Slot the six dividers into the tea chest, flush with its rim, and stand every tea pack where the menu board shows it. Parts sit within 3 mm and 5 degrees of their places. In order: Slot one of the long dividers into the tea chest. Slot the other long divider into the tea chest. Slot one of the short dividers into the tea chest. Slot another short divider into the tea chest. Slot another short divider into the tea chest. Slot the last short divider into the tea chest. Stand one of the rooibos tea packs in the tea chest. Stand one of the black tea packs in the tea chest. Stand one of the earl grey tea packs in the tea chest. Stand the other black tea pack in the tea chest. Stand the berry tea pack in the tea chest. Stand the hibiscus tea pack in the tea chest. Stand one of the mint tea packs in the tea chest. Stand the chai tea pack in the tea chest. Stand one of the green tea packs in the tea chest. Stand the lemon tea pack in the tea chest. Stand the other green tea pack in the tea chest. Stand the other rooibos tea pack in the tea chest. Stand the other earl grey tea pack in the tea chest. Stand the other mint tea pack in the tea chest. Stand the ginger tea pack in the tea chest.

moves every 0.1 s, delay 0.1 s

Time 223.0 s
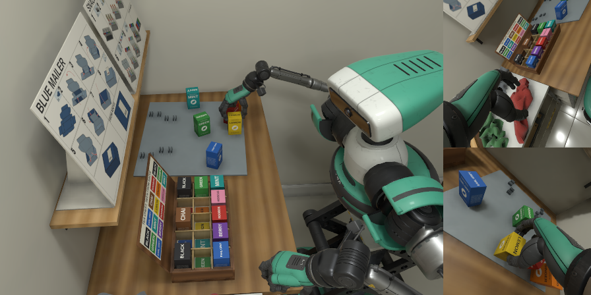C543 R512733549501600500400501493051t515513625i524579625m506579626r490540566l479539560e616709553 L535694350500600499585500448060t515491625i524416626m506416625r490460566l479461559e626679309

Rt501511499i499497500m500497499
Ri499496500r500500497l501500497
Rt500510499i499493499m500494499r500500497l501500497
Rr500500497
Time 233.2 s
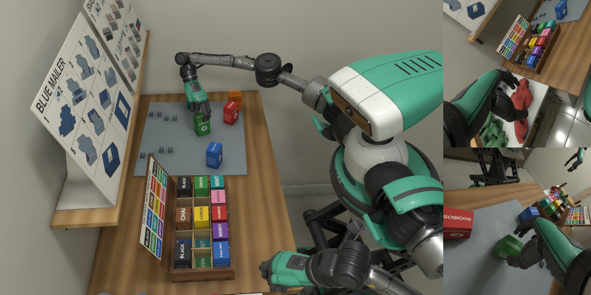C543 R480730549501600502546501411053t515512624i524581625m506581625r490540566l479539559e540676540 L535694350500600499585500448060t515491625i524416626m506416625r490460566l479461559e626678309

R501507500t501508499i499496499m500496499r500500498l500500498
R500503500t500501500i500499500m500499500r499500500l501500500
R500501500r500500501l500500501
Rr500500501
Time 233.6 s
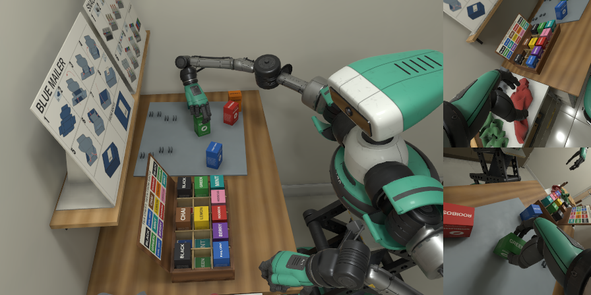C543 R480732549501600502546501411048t515516624i524579625m506579625r490540566l479539559e540677540 L535694350500600499585500448060t515491625i524416626m506416625r490460566l479461559e626678309

Rt500502500i500497500m500497500
Rt500505500i500495500m500495500
Rt500505500i500495500m500495500
Rt500505500i500495500m500495500
Rt500503500i500499500m500499500
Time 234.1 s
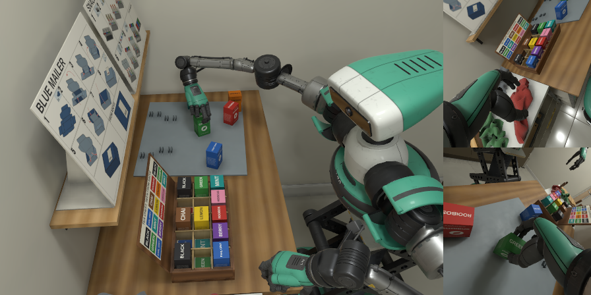C543 R480732549501600502546501411041t515518625i524574626m506574626r490540566l478539560e540677540 L535694350500600499585500448060t515491625i524416626m506416625r490460566l479461559e626678309

Rt500508499i499498500m500498499r500500498l501500498
Rt501511498i499496499m500497498r500500497
Rt501510498m500496498r500500497l501501497
Rt501511498i500493499m500493499r500500497
Rt501510498r500500497l501500497
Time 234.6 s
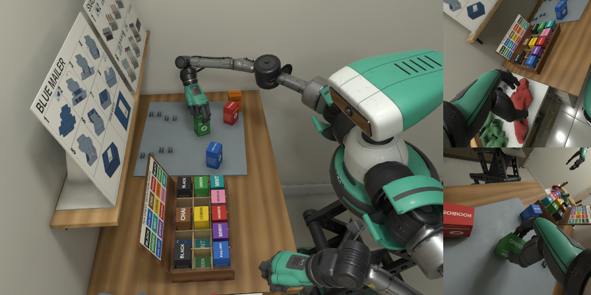C543 R480732549501600502546501411039t515520624i524574625m507574625r490540563l479540557e540677540 L535694350500600499585500448060t515491625i524416626m506416625r490460566l479461559e626678309

Rr500500497l500500498
R500498500i499494499r500500497l500500498
R500492499i499495499m499495498r500501497l500500498
R500483496
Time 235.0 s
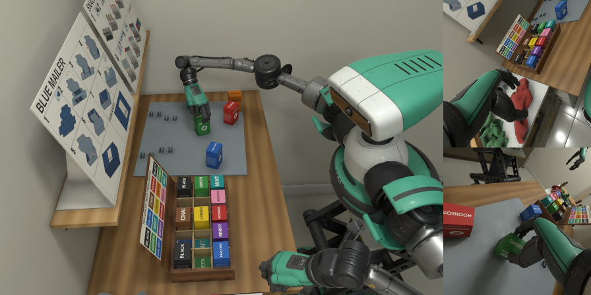C543 R480731549501600502546501411039t515519624i524573625m506573625r490540559l479540554e541676540 L535694350500600499585500448060t515491625i524416626m506416625r490460566l479461559e626678309

R501474488500502500500r500501498l500501498
R502468477500505500500
R502464466500510500500e521484517
R502465457500515500500m500495499r499501499l500501499e522486517
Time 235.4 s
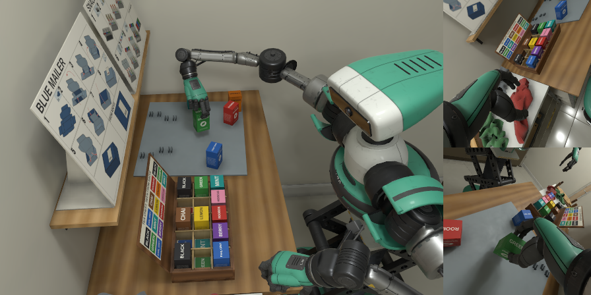C543 R480719540501600503539502408039t515519624i523573625m506573625r490541557l478541552e547671546 L535694350500600499585500448060t515491625i524416626m506416625r490460566l479461559e626679309

R502470449499518500500e522492516
R502475445499519500500e518495511
R501481443499521500500t500511498r500501499e514497509
R500486442499522500500e512499507
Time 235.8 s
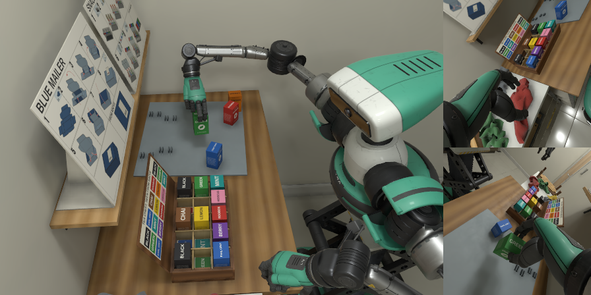C543 R480708517501600503512502401039t515519624i523574625m506573625r490542556l478542551e554668551 L535694350500600499585500448060t515491625i524416626m506416625r490460566l479461559e626679309

R500491441499523500500e509499505
R500493440499524501500e506498503
R501495440499525501500e503496501
R501496440498526501500e498492497
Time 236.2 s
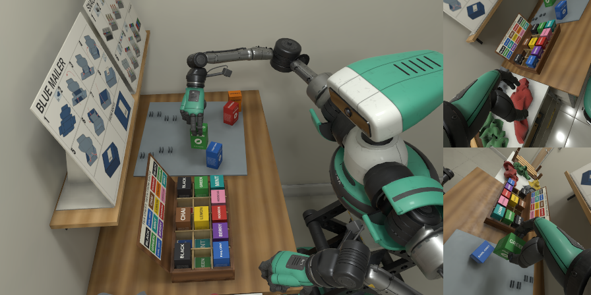C543 R480705492501600502477502403039t515519624i523574625m506573625r490543556l478542551e557667552 L535694350500600499585500448060t515491625i524416626m506416625r490460566l479461559e626679309

R501497440498526501500
R502498439499526501500
R502498439499526500500
R502498440499526501500e480474475
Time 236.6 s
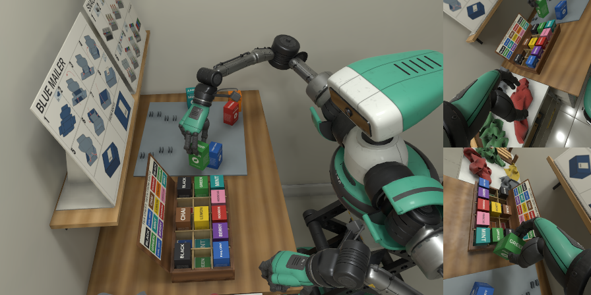C543 R481704467501600501442501418039t515519624i523574625m506573625r490543556l478542551e552661547 L535694350500600499585500448060t515491625i524416626m506416625r490460566l479461559e626679309

R502498440500526501500e478467467
R503498440500525501500e477465459
R503498439499524501500e476467451
R504500440499524501500e478469443
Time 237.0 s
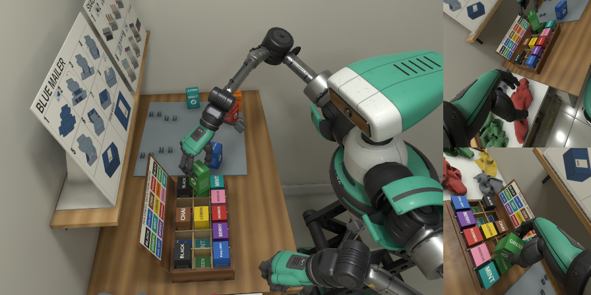C543 R482703441500600501417500445039t515519624i523574625m506573625r490543556l478542551e542646530 L535694350500600499585500448060t515491625i524416626m506416625r490460566l479461559e626679309

R504500440500523501500e481472437
R504502441500522500500e484480433
R504502441499521500500e488486430
R504504442499519501500e492494431
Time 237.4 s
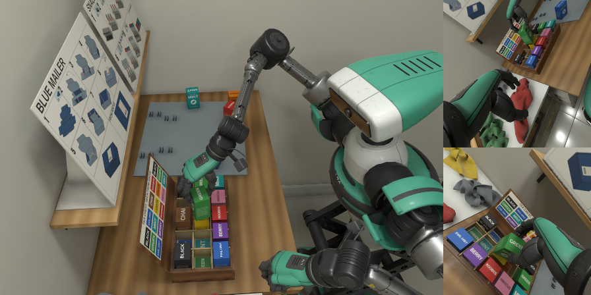C543 R483703416499600501403499474039t515519624i523574625m506573625r490543556l478542551e535637502 L535694350500600499585500448060t515491625i524416626m506416625r490460566l479461559e626679309

R504505447499516501500e496499437
R504508455500513500500
R503508469500508500500
R502509481500504501500
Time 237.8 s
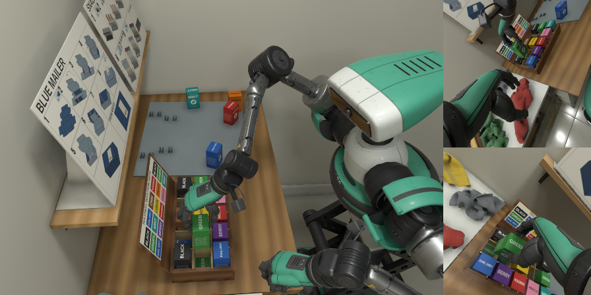C543 R485706396499600501400499493039t515519624i523574625m506573625r490543556l478542551e533639479 L535694350500600499585500448060t515491625i524416626m506416625r490460566l479461559e626679309

R501505492499502501500
hold
hold
hold
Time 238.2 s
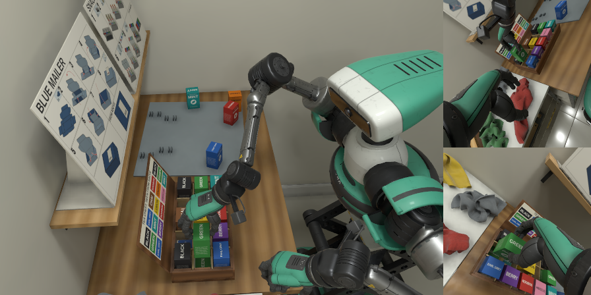C543 R485708394498600500400498495039t515519624i523574625m506573625r490543556l478542551e533640476 L535694350500600499585500448060t515491625i524416626m506416625r490460566l479461559e626679309

hold
hold
R498505500500500499500
R497510500
R498517500
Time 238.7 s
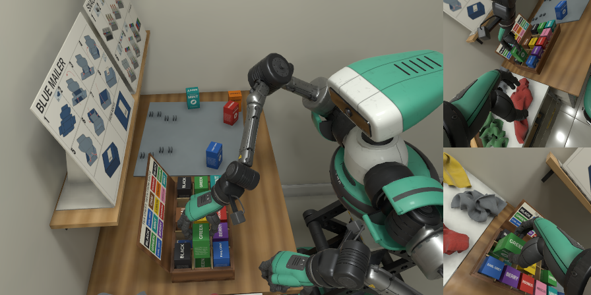C543 R484710394499600500400499495039t515519624i523574625m506573625r490543556l478542551e533641476 L535694350500600499585500448060t515491625i524416626m506416625r490460566l479461559e626679309

R500522500
R501519500
R500512500
R500507501e496507501
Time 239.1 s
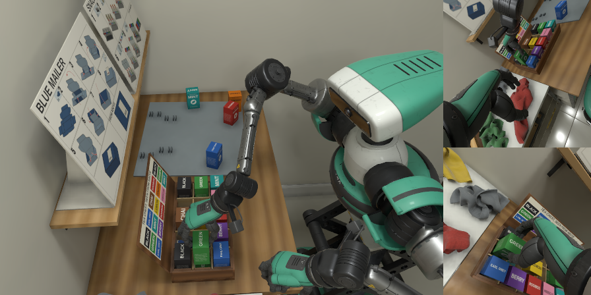C543 R484717394499600500400499495039t515519624i523574625m506573625r490543556l478542551e531644475 L535694350500600499585500448060t515491625i524416626m506416625r490460566l479461559e626679309

R500505501e495508503
R500504500e496507502
R500503500e499502500
R501506500
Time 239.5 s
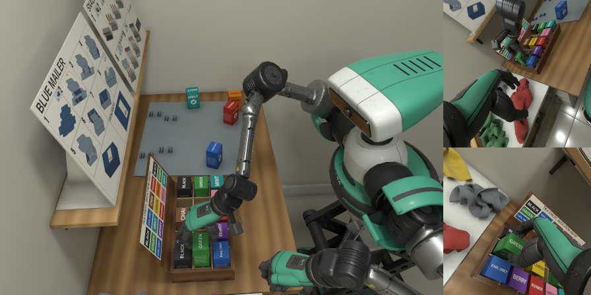C543 R484720394499600500400499495039t515519624i523574625m506573625r490543556l478542551e530647476 L535694350500600499585500448060t515491625i524416626m506416625r490460566l479461559e626679309

R501507500
R500511500
R499512500
R499510500
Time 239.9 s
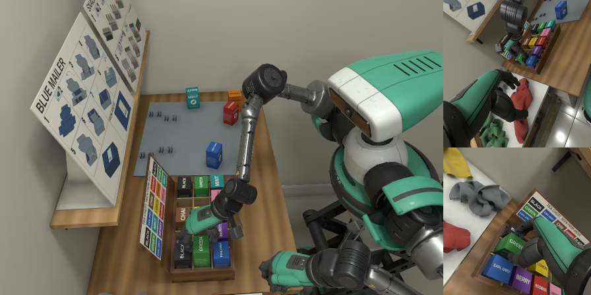C543 R484724394499600500400499495039t515519624i523574625m506573625r490543556l478542551e529648475 L535694350500600499585500448060t515491625i524416626m506416625r490460566l479461559e626679309

R499507500t500508499i500496499m500496499e496508501
R500504501t500503500i500499500m500499500
R500501501t500499500i500501500m500501500
Rt500499500m500501500
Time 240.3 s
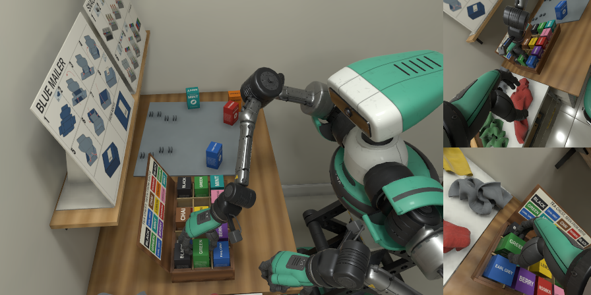C543 R484726394499600500400499495041t515518624i524574625m506574625r490543556l478542551e528651475 L535694350500600499585500448060t515491625i524416626m506416625r490460566l479461559e626679309

Rt500498500i500502500m500502500
Rt500498500i500503500m500502500
Rt500497500i500503500m500503500
Rt500498500i500503500r500499502l500499501
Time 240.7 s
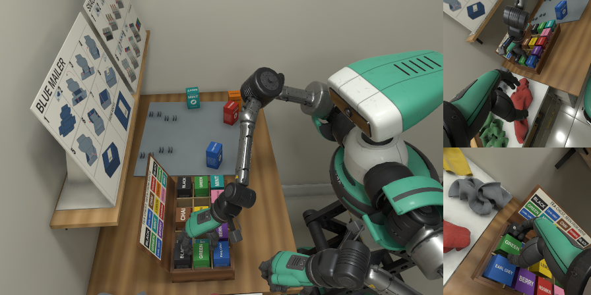C543 R484726394499600500400499495046t515516624i524577625m506577625r490543556l478542551e528650475 L535694350500600499585500448060t515491625i524416626m506416625r490460566l479461559e626679309

Rm500502500r500499504l501497503
Rr500497505l501498505
Rr500499506l500499503
Rl500500502
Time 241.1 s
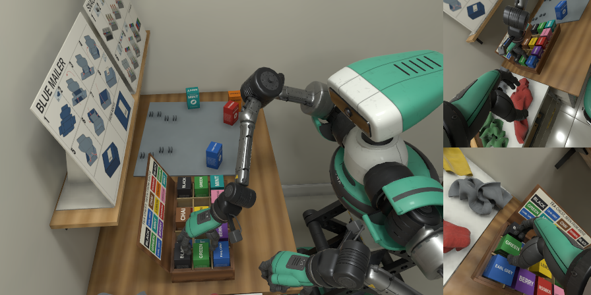C543 R484726394499600500400499495049t515515624i524579625m506579625r490540561l478539555e528650475 L535694350500600499585500448060t515491625i524416626m506416625r490460566l479461559e626679309

Rr500501503l500500502
Rr500500502
Rr500500502l501500502
Rt500503500i500497500m500497500l501500502
R497497496t500509500i500492500m500491500r500500501
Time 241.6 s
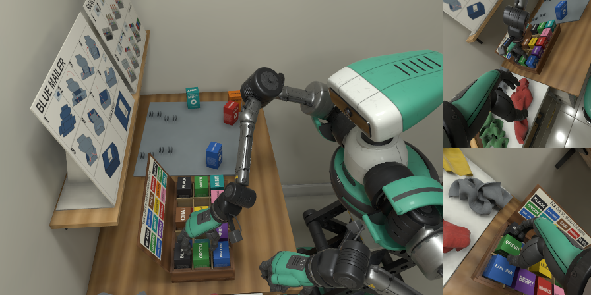C543 R484726394499600500400499495048t515515624i524578625m506578625r490540565l479539558e528650475 L535694350500600499585500448060t515491625i524416626m506416625r490460566l479461559e626679309

R494496493t500512500i500488500m500488500l500500501
R496497495t500511500i500488500m500488500
Rt500511500i500489500m500494500
R500499500t500504500i500494500m500494500
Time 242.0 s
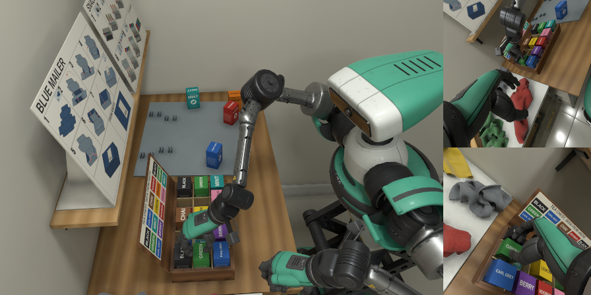C543 R482725392499600500400499495021t515529625i524564626m506565626r490540566l478539559e528651473 L535694350500600499585500448060t515491625i524416626m506416625r490460566l479461559e626679309

Rt500504500i500497500
Rt501502499i500498499m500497499
Rt501507498i499496499m500496498r500500498l501500499
Rt500501500i500499500m500499500r500500501l501500500
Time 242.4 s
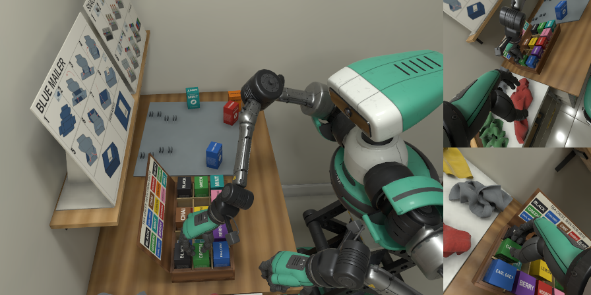C543 R482725392499600500400499495011t515534624i524560625m506560625r490540566l479539559e528651473 L535694350500600499585500448060t515491625i524416626m506416625r490460566l479461559e626679309

R500501500i500501501m500501501r500500501l500500501
R500502500r500500501l500500501
R500504500i500501500
R500505501
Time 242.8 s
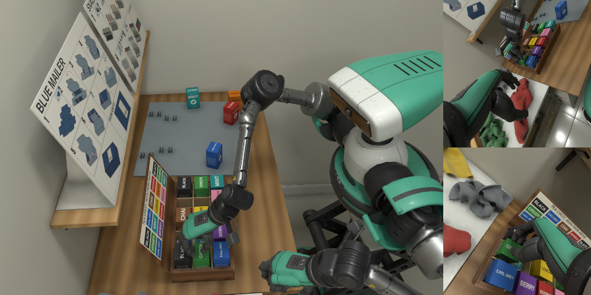C543 R482726392499600500400499495013t515533624i524560626m506561626r490540566l479539560e528652473 L535694350500600499585500448060t515491625i524416626m506416625r490460566l479461559e626679309

R500505501
R500500500
R500499500
hold
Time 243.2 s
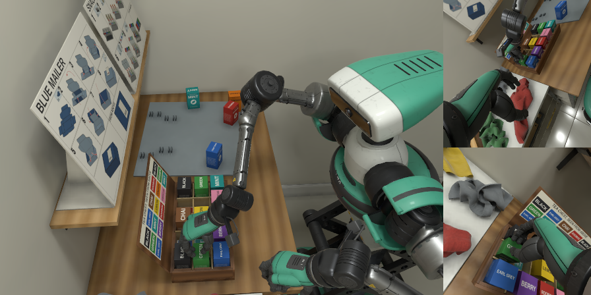C543 R482726392499600500400499495013t515533624i524561625m506561626r490540566l479539560e528652473 L535694350500600499585500448060t515491625i524416626m506416625r490460566l479461559e626679309

hold
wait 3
R501500501
R502500502
R502500502
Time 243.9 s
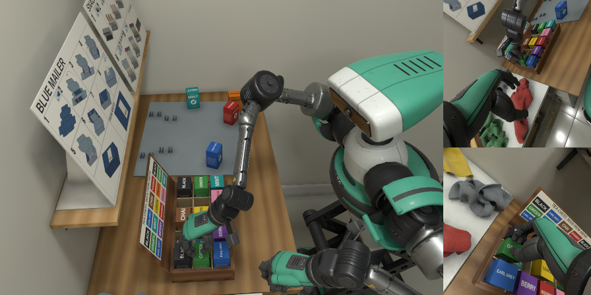C543 R482726392499600500400499495013t515533624i524561625m506561626r490540566l479539560e528652474 L535694350500600499585500448060t515491625i524416626m506416625r490460566l479461559e626679309

R502500502
R502500502
R502501502t500499500
R502500502
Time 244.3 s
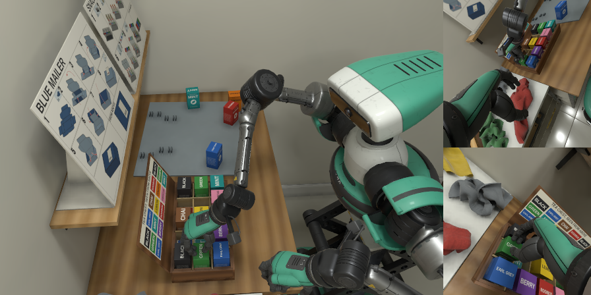C543 R483726393499600500400499495012t515533624i524561625m506561626r490540566l479539560e528652474 L535694350500600499585500448060t515491625i524416626m506416625r490460566l479461559e626679309

R502500502
hold
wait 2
R501501501
R502501502m500500499
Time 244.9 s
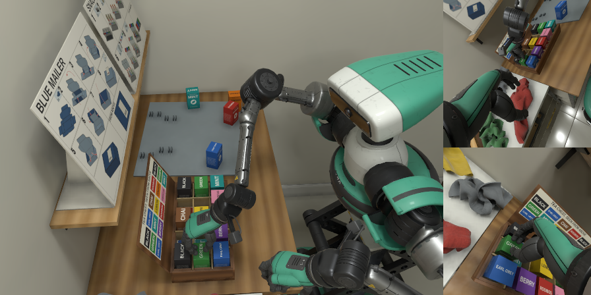C543 R484726394499600500400499495013t515533624i524561625m506561626r490540566l479539560e527651475 L535694350500600499585500448060t515491625i524416626m506416625r490460566l479461559e626679309

R503500503
R503500503
R502500503t499499501m500500501
R502500502
